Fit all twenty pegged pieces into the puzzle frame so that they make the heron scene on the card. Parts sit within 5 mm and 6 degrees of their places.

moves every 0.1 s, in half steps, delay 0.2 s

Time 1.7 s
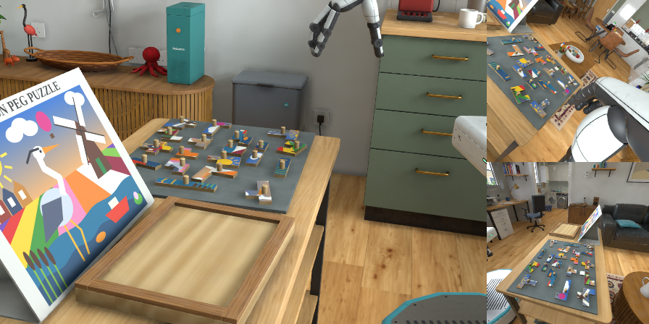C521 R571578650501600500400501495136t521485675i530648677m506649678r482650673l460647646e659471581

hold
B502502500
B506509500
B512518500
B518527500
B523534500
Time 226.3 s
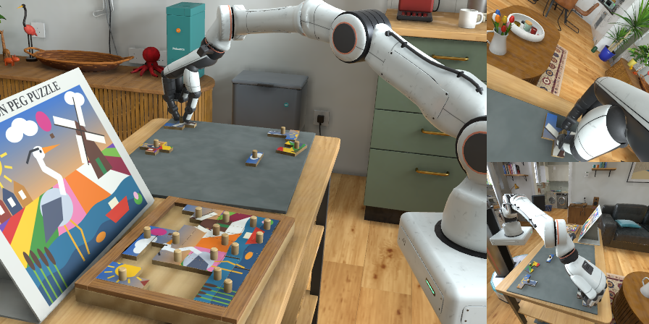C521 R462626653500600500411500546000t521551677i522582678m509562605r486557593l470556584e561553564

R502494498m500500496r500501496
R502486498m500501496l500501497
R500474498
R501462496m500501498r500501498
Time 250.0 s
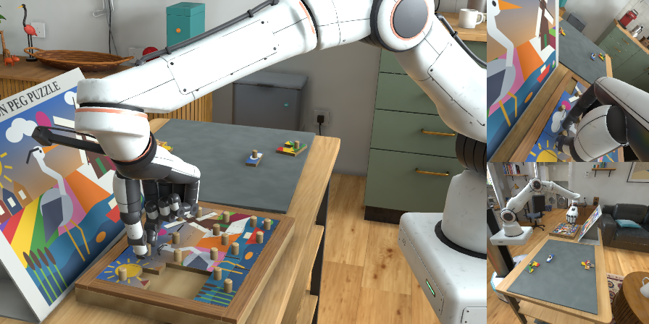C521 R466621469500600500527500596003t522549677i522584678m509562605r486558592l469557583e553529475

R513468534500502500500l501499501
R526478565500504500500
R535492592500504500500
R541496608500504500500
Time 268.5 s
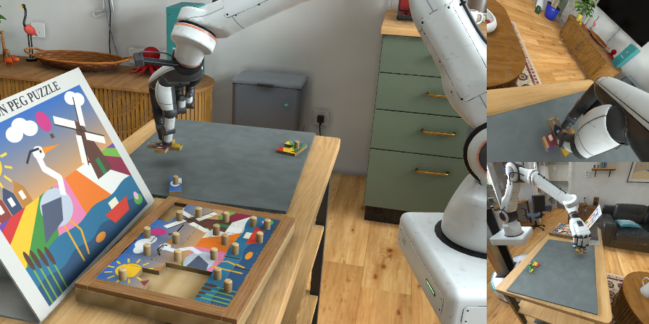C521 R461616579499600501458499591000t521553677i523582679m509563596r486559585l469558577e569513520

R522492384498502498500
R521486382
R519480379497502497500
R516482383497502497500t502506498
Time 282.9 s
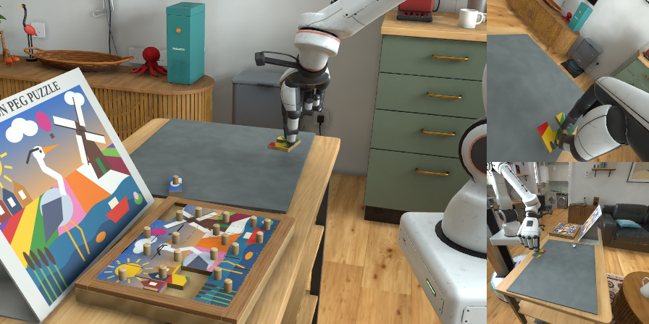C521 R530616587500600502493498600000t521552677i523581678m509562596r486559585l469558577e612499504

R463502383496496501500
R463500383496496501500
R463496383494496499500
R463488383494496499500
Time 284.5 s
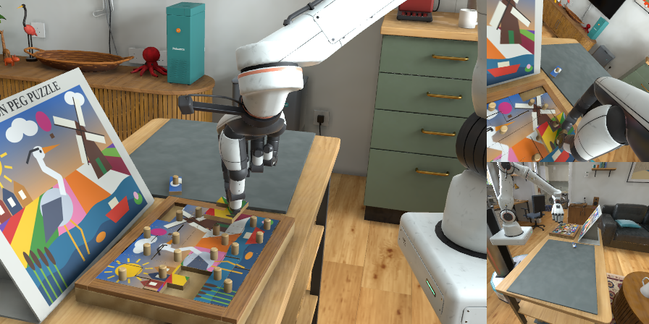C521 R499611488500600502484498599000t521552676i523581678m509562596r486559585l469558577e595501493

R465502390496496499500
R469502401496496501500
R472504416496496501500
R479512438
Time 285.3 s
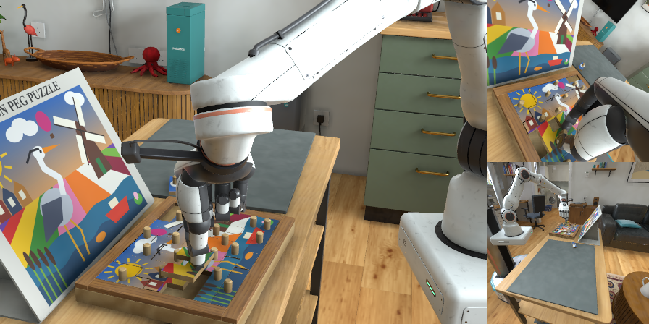C521 R487614449500600501480499598000t521552676i523581678m509562596r486559585l469558577e576512474

R502510502
hold
hold
R502498500
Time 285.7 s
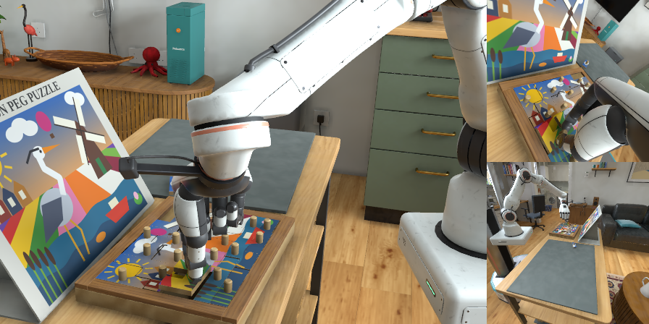C521 R487618448500600501479499598000t521552676i523581678m509562596r486559585l469558577e575513473

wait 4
R503496505
hold
hold
hold
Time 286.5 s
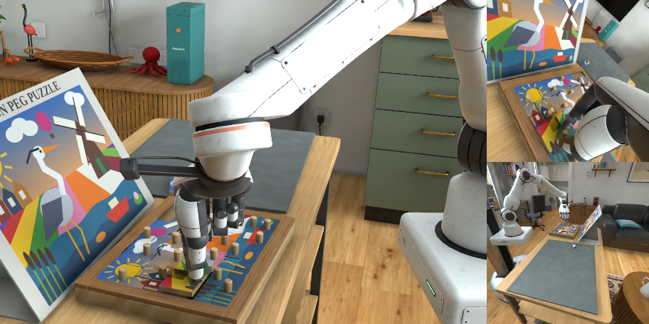C521 R487619448500600500479500598000t521552677i523581678m509562596r486559585l469558577e575513473

hold
R502500502
hold
R502504502
R502506502
R502508502
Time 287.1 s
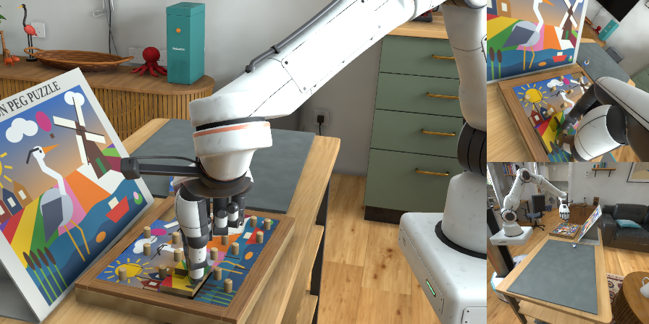C521 R487619448500600500479500598000t521552676i523581678m509562596r486559585l469558577e575513473

R502506502
R502506502
R502506502
hold
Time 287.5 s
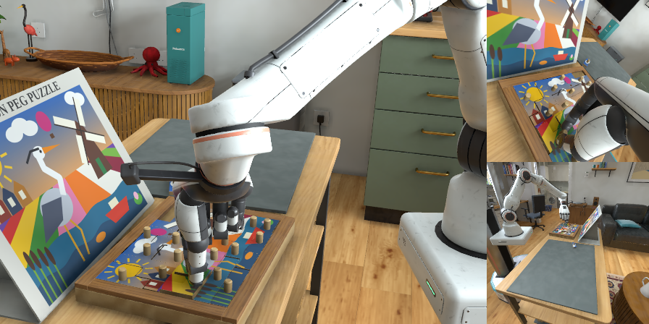C521 R487621448500600500479500598000t521552676i523581678m509562596r486559585l469558577e575513473

R502500500
hold
hold
Rt501504499i501496499
Rt500501500i500499500
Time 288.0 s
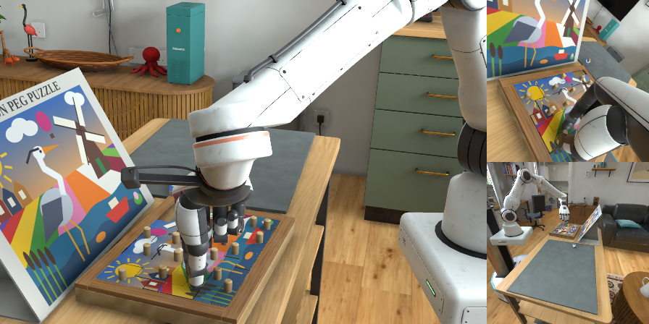C521 R487622448500600500479500598000t521551677i523581678m509562596r486559585l469558577e575514473

Rt500499500i500501500
Rt500499500i500501500
Rt500498500i500502500
hold
R502498502
Ri499502500
hold
Rm500500502r500500501l500500501
Rm500500503r500500503l500499503
Rm500498505r500498504l501498504
Rm500499505r500498504l501498504
R502492502m500500503r500500503l500500502
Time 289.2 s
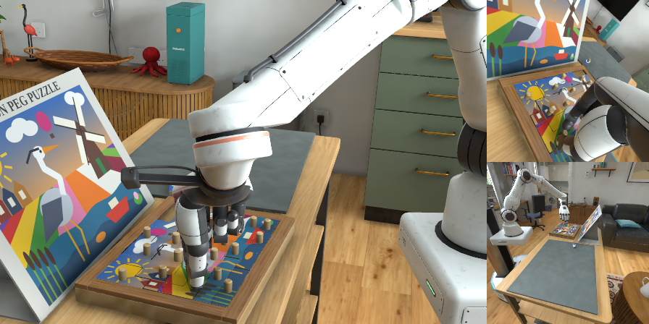C521 R487622448500600500479500598003t521549677i522584678m509562598r486559587l469557578e575514473

R502482502m500501502r500500503l500500502
R502468502m500501502l501500502
R502458500m500500502r500500502
R502450500m500500502l501500501
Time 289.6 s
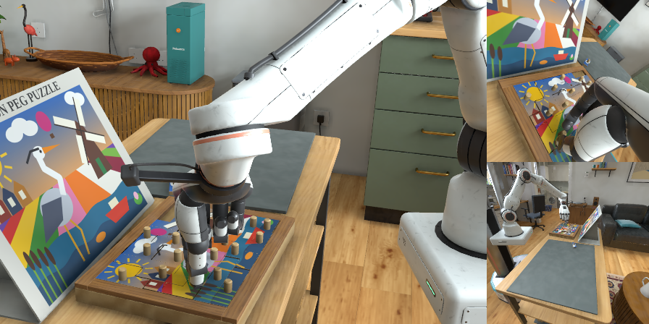C521 R487620448500600500479500598003t521549677i522584678m509561602r486558591l469556582e575513473

R502454500r500500501l500500501
R502470502
R502490502
hold
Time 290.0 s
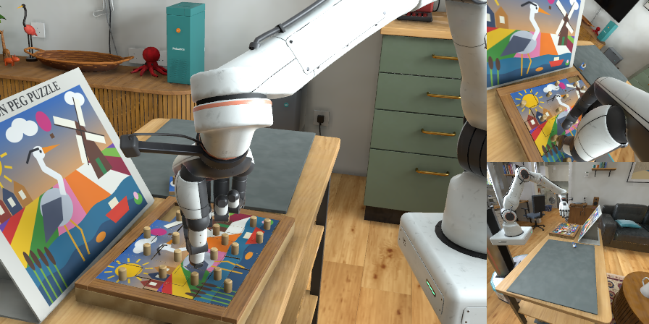C521 R487611448500600500479500598003t521549677i522584678m509562605r486557593l470556584e578511475

hold
R515492495500494500500t500497500i500502500
R529482488500488500500t500492500i499508500
R548472480500482502500t500487500i499513500
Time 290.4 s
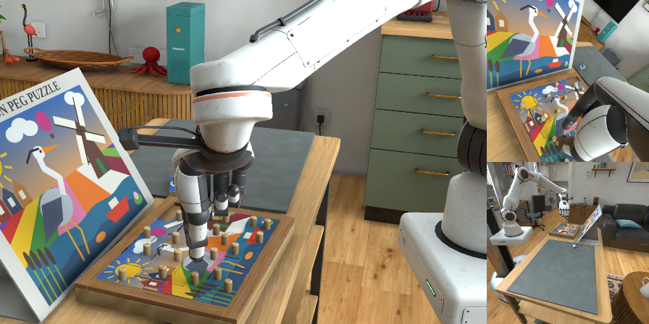C521 R487610448500600500479500598003t521549677i522584678m509562605r486557593l469555584e578511475

R560466472500476502500t500484500i499517500
R576460464500470500500t500482500i500517500
R582456463500468498500t500483500i500516500
R575458466498470498500
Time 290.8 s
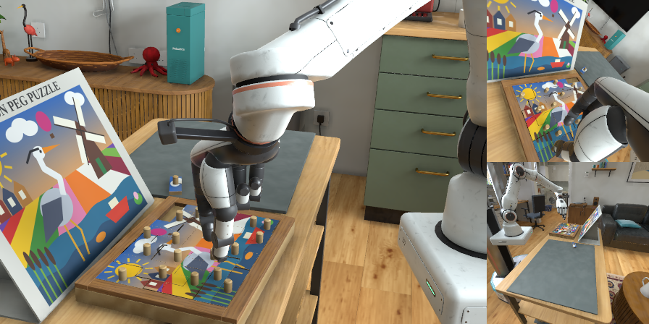C521 R494606445499600500469500595017t521539677i522594678m509562605r486557593l469555584e587506478

R561466473498476498500
R546476480500482498500
R529484488500488500500
R516490493
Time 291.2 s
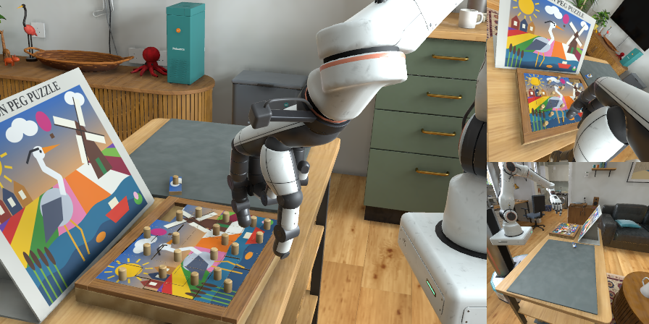C521 R510597437499600500448500586045t521521677i522612678m509562605r486557593l469555584e600501485

R509494498498496498500
hold
hold
hold
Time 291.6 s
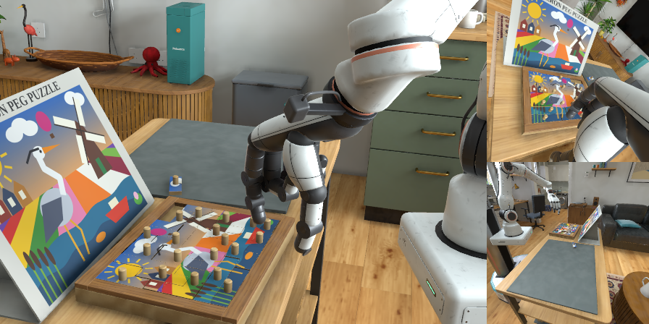C521 R516594434499600500442499581046t521520677i522613678m509562605r486557593l469555584e603501487

R494500517500504500500t500508500i500494500
R488504536500506500500t500514500i500489500
R479510557500510500500t500514500i500488500
R471514575500514500500t500512500i500487500
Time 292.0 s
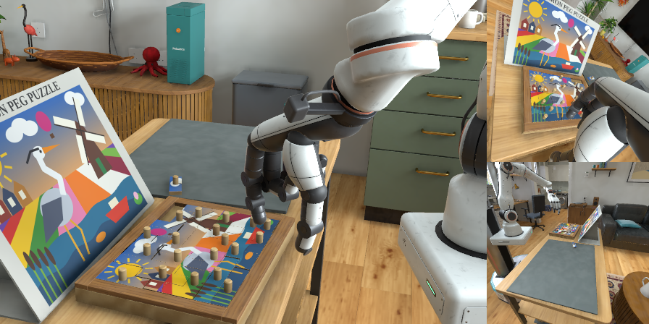C521 R516594435500600500442500581044t521521677i522612678m509562605r486557593l469555584e603501488

R463518590500516500500t500510500i500487500
R460520604500518500500t500510500i500487500
R459520610502518502500t500511500i500493500
R458520612502520502500t500504500i501493500
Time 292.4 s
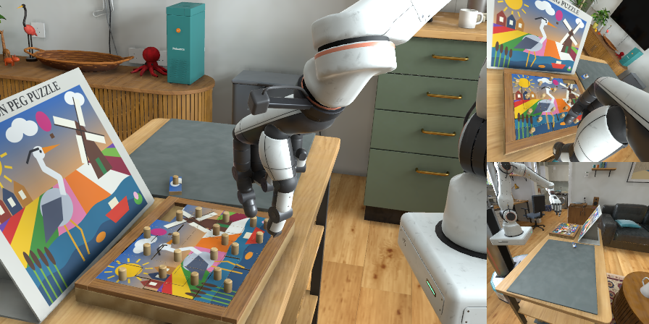C521 R511597447500600500448500586022t521536677i522597678m509562605r486557593l469555584e603500491

R456520611502520502500t500504500
R457520609504518501500t500503499i501494499m500500499r500500499l501500499
R457520607504518501500t500502500i500499500m500500501r500500501l501500500
R457522607503520503500
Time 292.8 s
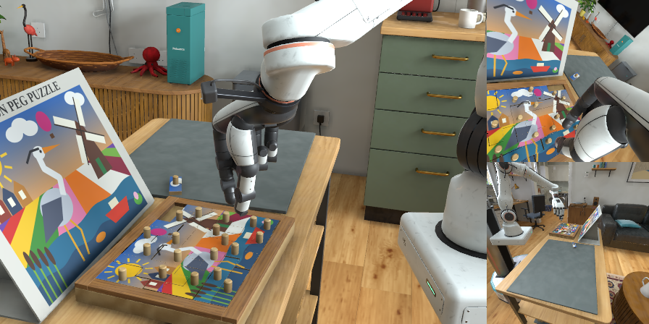C521 R500602473500600498462502593006t522546677i523585679m509562605r486557593l469555584e601500494

R459522610503520503500r500500501
R458522612502520502500
R457520609502520502500
R457520609504520501500
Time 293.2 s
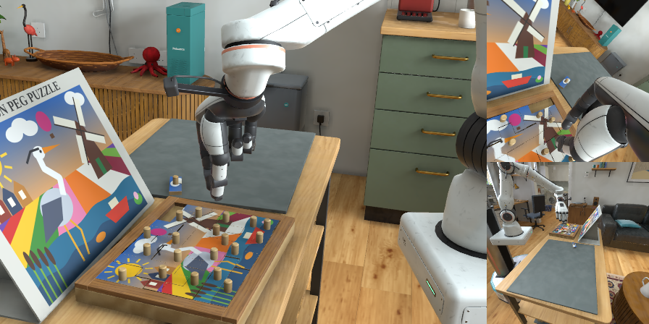C521 R491607497501600499476501597004t522548677i523584679m509562606r486557594l470555584e594501495

R457520609504518501500
R457520609503518503500
R457518609503520503500
R457518607503520503500
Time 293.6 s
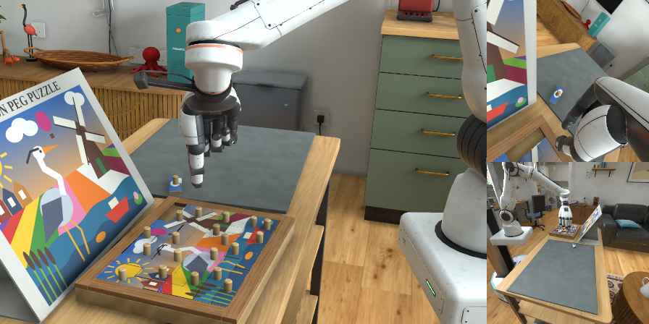C521 R481612520501600499490502599004t522548677i523584679m509562606r486557594l470555584e583504499

R465516592503516503500
R473514576503512503500
R481514549504508501500
R488514528502506500500
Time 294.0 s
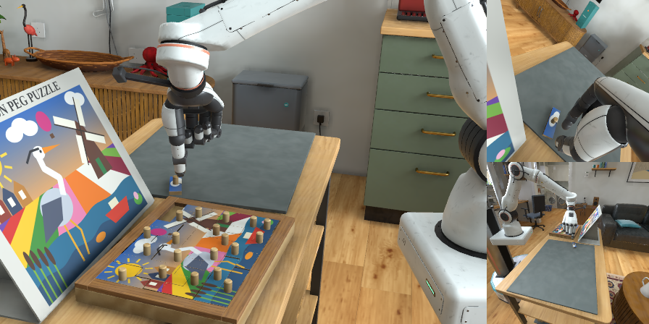C521 R472616542500600499504501600004t522548677i523584679m509562606r486557594l470555584e571510504

R495512511
R501508504
hold
R500500498
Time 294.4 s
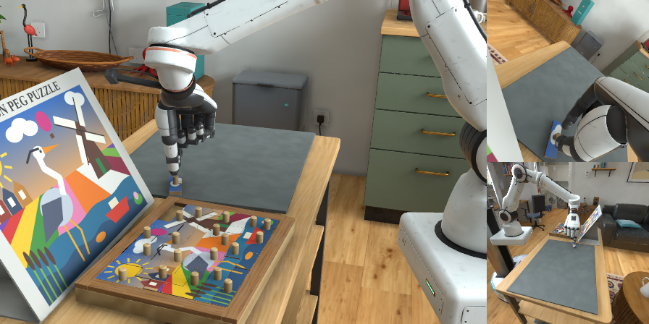C521 R469619550501600499508501600004t522548677i523584679m509562606r486557594l470555584e566513507

hold
hold
R502498500
hold
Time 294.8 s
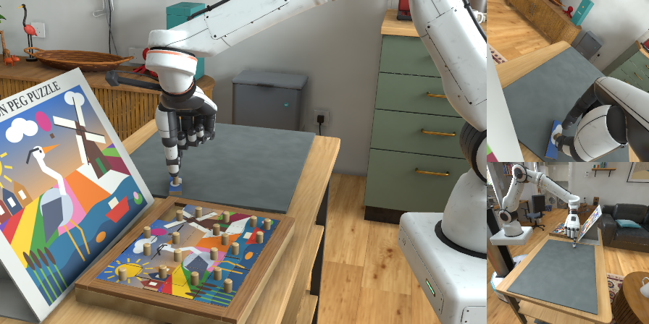C521 R469620550500600500508500600004t522548677i523584679m509562606r486557594l470555584e566513507

R502500500
R502504500
R502514498
R502524498
R500524500
R502516500
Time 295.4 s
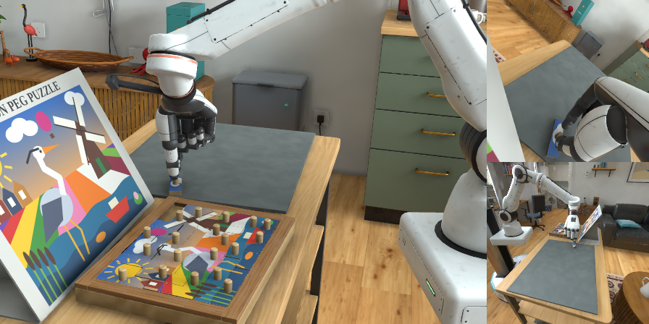C521 R469622550500600500508500600004t522548677i523584679m509562606r486557594l470555584e565514507

R502506500
hold
hold
Rt500504500i500496500
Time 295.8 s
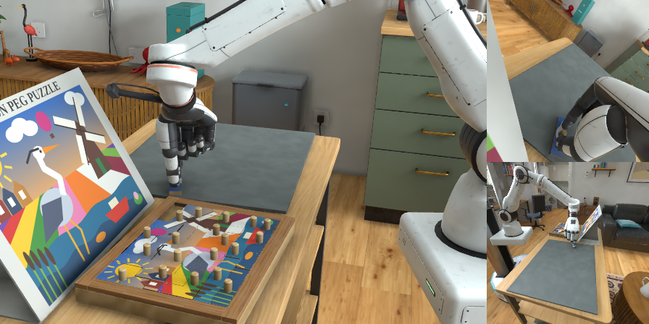C521 R469626550500600500508500600004t522548677i523584679m509562606r486557594l470555584e564515507

Rt500507500i500494500
Ri501493500
Rt500502499i501497499
Rt500505498i501494498m500500497r500500497l500500498
Rm500499495r500500496l500500496
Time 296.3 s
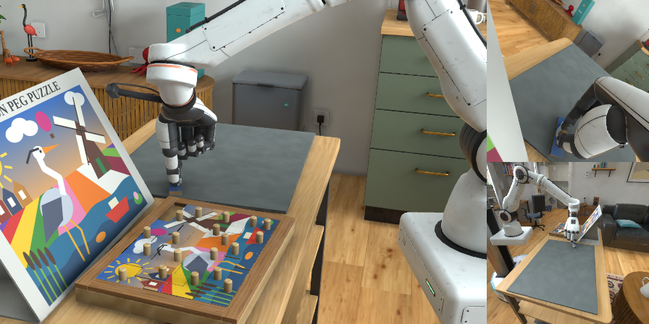C521 R469626550500600500508500600000t521551678i523581680m509562606r486557594l470555584e564515507

Rt501507498i501493498r500500496
Ri501493498m500500495r500500496l501501496
Rm500500496r500501496l501501497
R502490500
